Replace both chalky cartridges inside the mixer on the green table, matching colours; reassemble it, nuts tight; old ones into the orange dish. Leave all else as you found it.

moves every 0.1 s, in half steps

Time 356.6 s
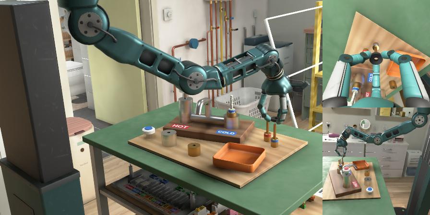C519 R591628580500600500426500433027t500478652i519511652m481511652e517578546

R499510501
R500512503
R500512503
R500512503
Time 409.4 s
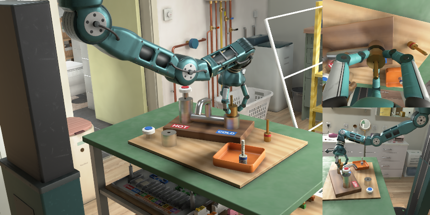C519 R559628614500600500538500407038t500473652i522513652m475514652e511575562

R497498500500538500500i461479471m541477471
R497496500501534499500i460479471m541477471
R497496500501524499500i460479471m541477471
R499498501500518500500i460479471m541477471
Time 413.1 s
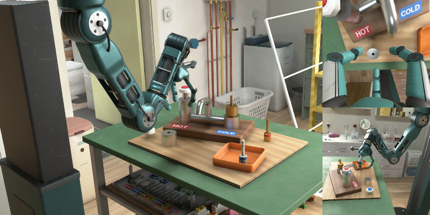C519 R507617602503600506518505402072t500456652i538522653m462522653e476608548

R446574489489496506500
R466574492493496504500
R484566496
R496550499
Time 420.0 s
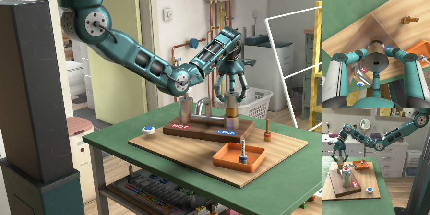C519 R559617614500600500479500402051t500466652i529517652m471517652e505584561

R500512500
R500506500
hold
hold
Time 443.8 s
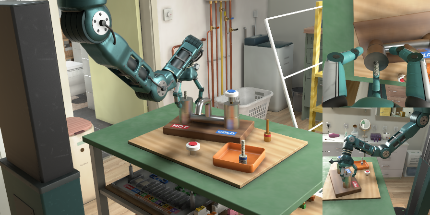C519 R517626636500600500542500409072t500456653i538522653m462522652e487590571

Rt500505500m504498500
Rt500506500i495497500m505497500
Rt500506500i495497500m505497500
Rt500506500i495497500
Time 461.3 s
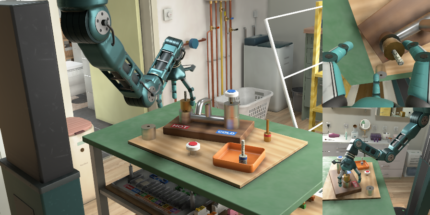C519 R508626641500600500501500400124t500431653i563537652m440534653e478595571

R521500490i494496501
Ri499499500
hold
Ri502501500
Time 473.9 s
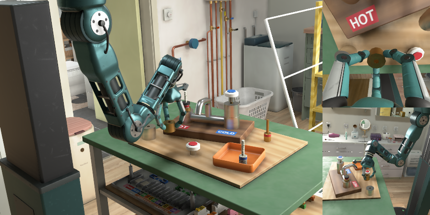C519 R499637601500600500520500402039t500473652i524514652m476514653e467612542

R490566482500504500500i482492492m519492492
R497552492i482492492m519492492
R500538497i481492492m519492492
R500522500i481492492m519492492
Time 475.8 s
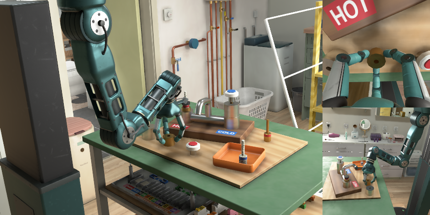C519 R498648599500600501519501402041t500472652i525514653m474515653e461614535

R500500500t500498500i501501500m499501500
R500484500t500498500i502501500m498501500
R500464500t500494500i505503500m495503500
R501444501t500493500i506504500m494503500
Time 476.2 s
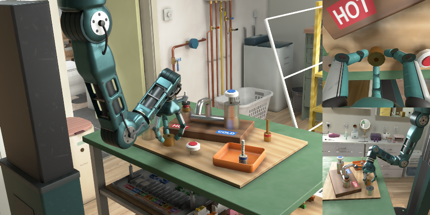C519 R498645599500600500519500402048t500468653i528516653m472516653e462614536

R500428503
R506412511500496500500
R513406524500490500500
R527422552497486500500
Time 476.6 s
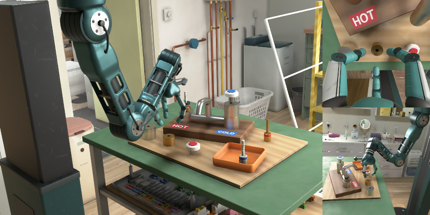C519 R500627602500600501522501403058t500463653i532519653m467519653e469610545

R539444577497484500500
R548468594500484500500
R551484600501484501500
R549496596501484501500
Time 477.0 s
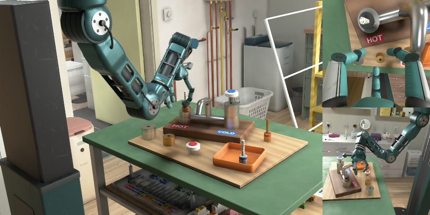C519 R509619620500600500534500406058t500463653i533519653m467519653e481600561

R546506587501486499500
R536520569501490499500
R525532549501492499500
R514536525
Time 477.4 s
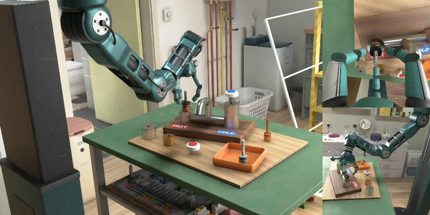C519 R516621634499600499541499409058t500463653i533519653m467519653e487590571

R506530508
R500518500
hold
hold
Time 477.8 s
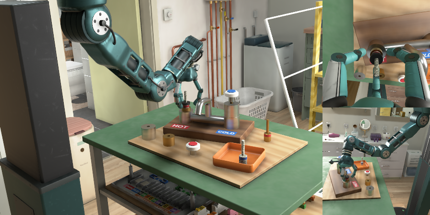C519 R517626636500600500542500409058t500463653i533519653m467519653e487590571

hold
Rt500503500i497498500m504498500
Rt500505500i495497500m506497500
Rt500505500
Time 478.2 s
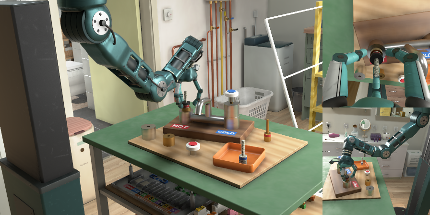C519 R517627636500600500542500409050t500466653i529517653m471517653e487591570

Rt500505500i495497500m506497500
Rt500505500i495497500m506497500
Rt500505500i495497500m506497499
Rt500505500i495497500m506497499
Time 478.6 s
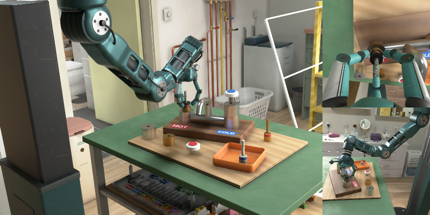C519 R517627636500600500542500409037t500473653i524514653m478513653e487591570

Rt500505500i495497500m505497500
Rt500505500i495497500m504497500
Rt500505500i495497500m504497500
Rt500502499i497498498m503498498
Rt500505497i492496496m508496496
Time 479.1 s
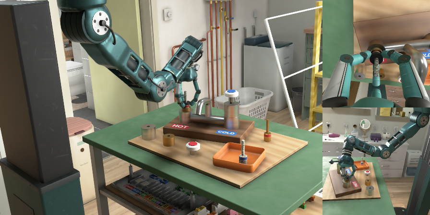C519 R517626636500600500542500409029t500477653i520512653m481511653e487591570

Rt500509496i488493494m512493494
Rt500510496i487492494m513493494
hold
hold
R503482500
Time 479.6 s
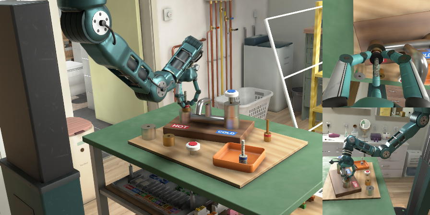C519 R517627636500600500542500409027t500478652i519511652m482510652e487591570

R503462500
R500442500
R500428500
R504410499500508500500
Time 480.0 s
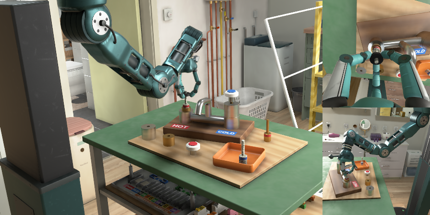C519 R517616636500600500542500409027t500478652i519511652m482510652e489587573

R513402493500516500500
R538420476500526500500
R565444460500536500500
R584474448499540501500
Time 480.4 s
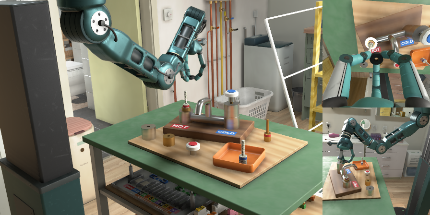C519 R525599632500600501525500403027t500478652i519511652m482510652e495581574

R591498444499540501500
R593512442500538500500
R593516442500540500500
R591514444500540500500
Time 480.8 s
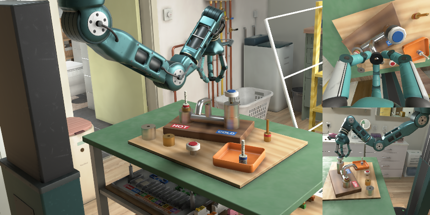C519 R544600619499600500496500400027t500478652i519511652m482510652e503581567

R591514444499538499500
R591514444500538497500
R591514444500540497500
R591514444500540500500
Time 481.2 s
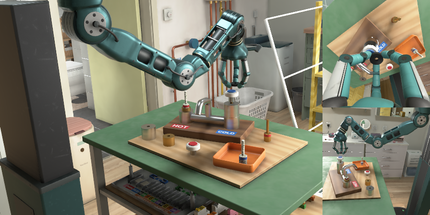C519 R564603608500600500467500405027t500478652i519511652m482510652e510578560

R591516444500538500500
R590526445500538497500
R583540450500540497500
R563562461499538499500
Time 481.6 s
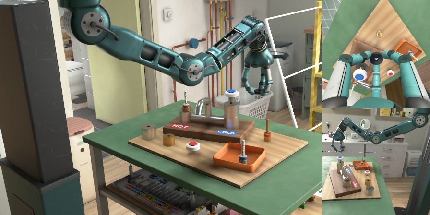C519 R582609596500600500442500419027t500478652i519511652m482510652e517573554

R541576475499536499500
R518578490500530497500
R504570499501522499500
R499552501501512499500
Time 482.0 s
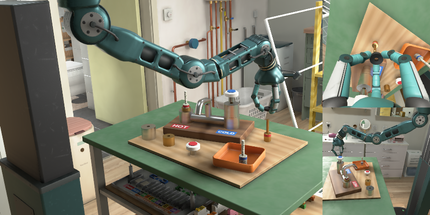C519 R588624592499600500425500434027t500478652i519511652m482510652e516575553

R499534501
R499518501
hold
hold
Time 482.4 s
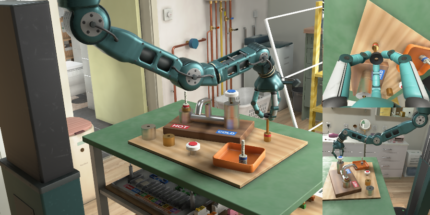C519 R588629593500600501424501435027t500478652i519511652m482510652e515577553

hold
hold
R500504503
R500508506
R500510506
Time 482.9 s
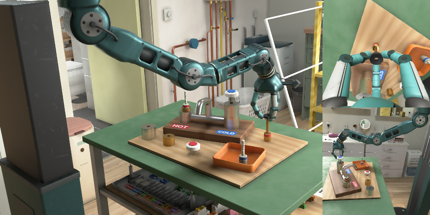C519 R588630593500600501424500435027t500478652i519511652m482510652e515577553

R500510503
R499512501
R500512500
R500512500
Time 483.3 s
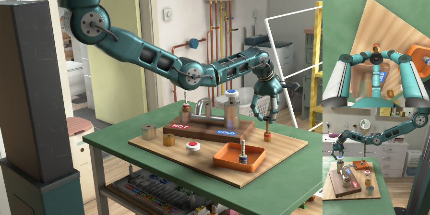C519 R588632594500600501424500435027t500478652i519511652m482510652e515577553

R500510500
R500508500i487493493m512494494
Rm512494494
Rm512494494
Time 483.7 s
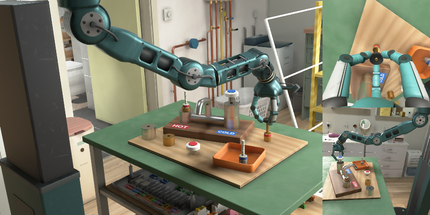C519 R588634594500600501424500435027t500478652i519511652m482510652e515576553

Ri487493494m512494495
R500502500m512495494
R500514500m512495494
R500528500m512494494
R500540500m512495495
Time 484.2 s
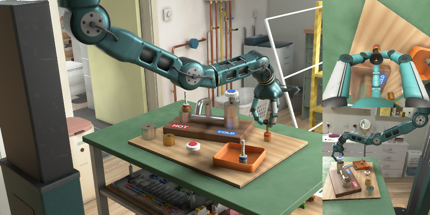C519 R588636594500600501424500435027t500478652i519511652m482510652e515576553

R500544500m512495495
R500538500m512495495
R500528500m512495495
R500514500m512495495
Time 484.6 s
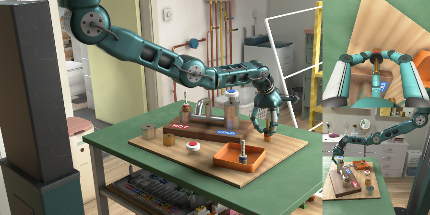C519 R588644594500600500424500435027t500478652i519511652m482510652e516574554

Rm512495494
Rm513495494
Rm513495494
Rt500506497i490495495m509496496
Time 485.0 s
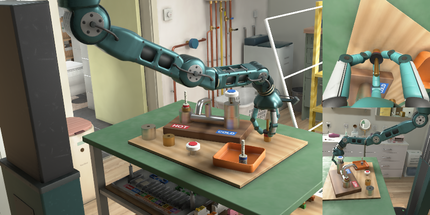C519 R588645594500600501424501435027t500478652i519511652m482510652e516574554

R500502500t500502499i497498499m503499499
Rt500499500i501500500m499500500
Rt500499500m499501500
R500498500t500498500i501501500m499501500
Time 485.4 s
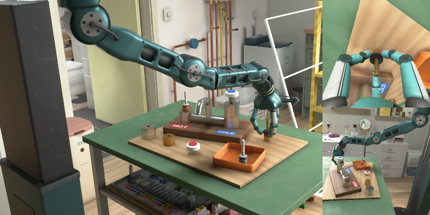C519 R588645594500600501424501435030t500476652i521512652m481511652e516574554

R500484500t500498500i502501500m498501500
R500466500t500495500i505503500m494503500
R500444500t500494500i506503500m493504500
R497428500
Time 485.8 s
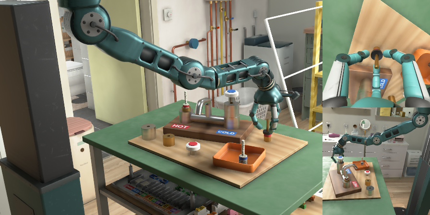C519 R588638594500600501424501435040t500471652i525514652m476514652e515576553

R499412499
R500400500499498501500t500499500
R497396503499490501500
R490402507499482501500
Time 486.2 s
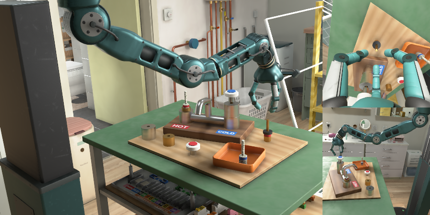C519 R588618594500600500426500433046t500469652i527516652m473516652e516574554

R469418517500472500500
R448436530500464500500
R431462542499462501500
R423480548499462501500
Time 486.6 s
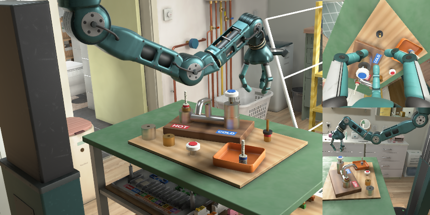C519 R578604599501600500444501417046t500469652i527516652m473516652e515574557

R421492549500462500500
R420498548501460501500
R420498548500460503500
R420498548499462501500
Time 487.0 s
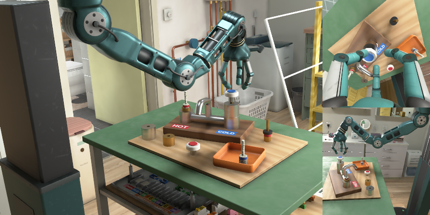C519 R561603610501600500470500405046t500469652i527516652m473516652e508579561

R421498549500462500500
R420500548501462501500
R420498548500462503500
R421496549499462501500
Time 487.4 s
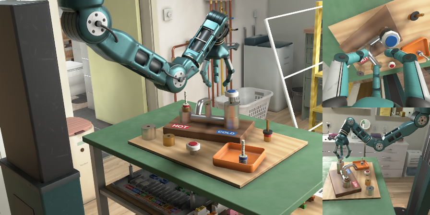C519 R546603619501600501494501400046t500469652i527516652m473516652e502582566

R421498549500462500500
R420500548500462500500
R420504548500462503500
R426508545500464503500
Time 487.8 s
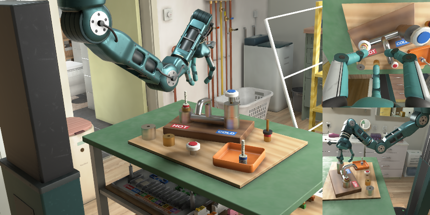C519 R527603630500600500525500403046t500469652i527516652m473516652e495583573

R440520536500470500500
R455530526500476500500
R476532516501486501500
R492526506
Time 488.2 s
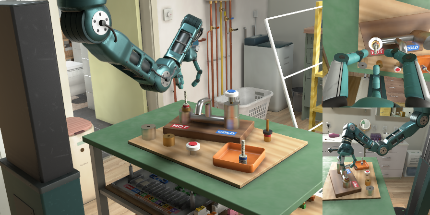C519 R517608636500600500542500409046t500469652i527516652m473516652e490584575

R500516500
R501506499500500500500
hold
hold
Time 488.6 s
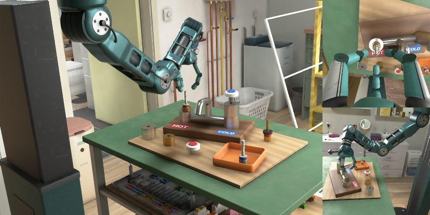C519 R517610636500600500542500409046t500469652i527516652m473516652e490585574

R500514500t500502500i498499500m502499500
R500530500t500508500i493496500m507496500
R501546499t500511500i490494500m510494500
R501552499t500501500i497498499m503498499
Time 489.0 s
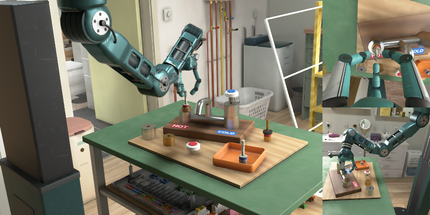C519 R517617636500600500542500409030t500477652i520512653m480512653e489587573

R500548500t500505498i493496497m507496497
R500534500t500504500i497498500m503498500
R500518500t500503500i497498500m503498500
R500506500t500504499i494496498m506497498
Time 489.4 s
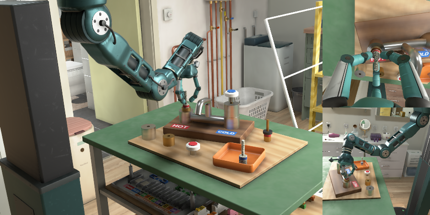C519 R517623636500600500542500409022t500480652i517510652m484509651e488590571

Rt500499500i501500500m499500500
Rt500502499i497498499m503499499
Rt500500501i501501502m499501502
Rt500502502i499499502m501499502
Rt500502501i498499501m501499501
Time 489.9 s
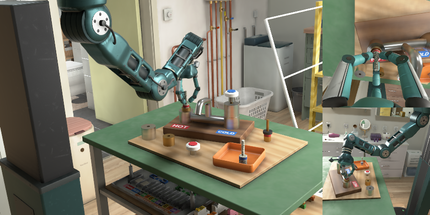C519 R517623636500600500542500409018t500482653i515508653m485508652e487590571

Rt500504500i496498500m504498500
Rt500505500i496497500m504498500
Rt500505500i496498500m504498500
Rt500505500i496498500m504498500
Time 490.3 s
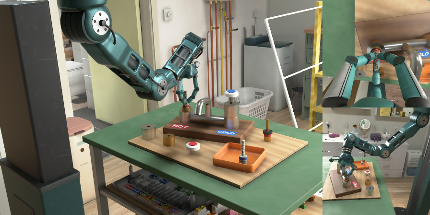C519 R517623636500600500542500409008t500488653i510506653m489506653e487590571

Rt500505500i495497500m504497500
Rt500503498i496497497m504498497
Rt500508495i489494493m511494493
Rt500513492i483490488m517490488
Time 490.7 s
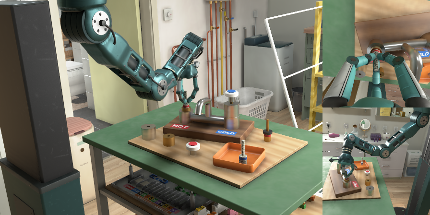C519 R517623636500600500542500409005t500489652i509505652m491505652e487590571

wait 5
R500496500
hold
hold
R499486499
R499474499
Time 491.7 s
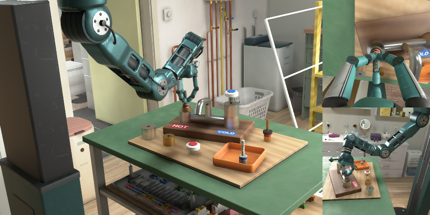C519 R517622636500600500542500409004t500490652i508505652m491505652e488590571

R500466500
R500464500
R499462499
R500468497
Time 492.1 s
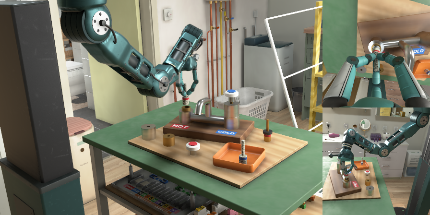C519 R517615636500600501542500409004t500490652i508505652m491505652e489587573

R500482500
R500496500
R500504500
hold
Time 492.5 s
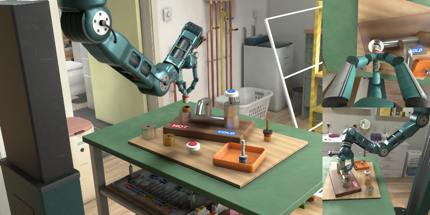C519 R517614636500600500542500409004t500490652i508505652m491505652e489587573

R499498499
R499484499
R500468500
R503450497500504500500
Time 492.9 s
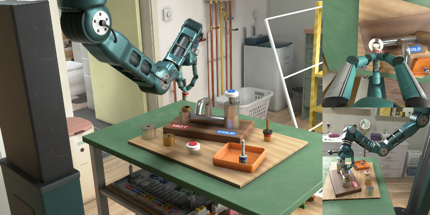C519 R517610636500600500542500409004t500490652i508505652m491505652e490585574

R506438489500508500500
R517434466504514499500
R526440442508518497500
R537460419511520494500
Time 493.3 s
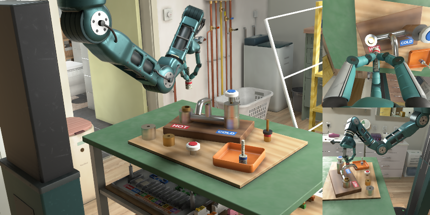C519 R521597628502600505532504405004t500490652i508505652m491505652e493584573

R544482406515520493500
R546498402517520491500
R547506403514520491500
R544514406508520491500
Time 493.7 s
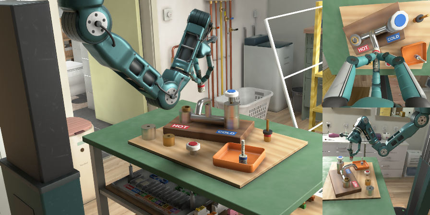C519 R530596610509599515520513403004t500490652i508505652m491505652e496593558

R544522409504520496500
R543532410499520499500
R544538412496520501500
R544542415492520506500
